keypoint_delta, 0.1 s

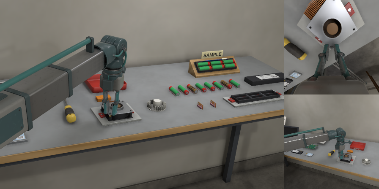R -63 650 1267, 0 100 0, 96 0 -27, 16. Camera 1501, 3 42 91, 100 -7 0

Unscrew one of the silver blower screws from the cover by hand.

R500504500
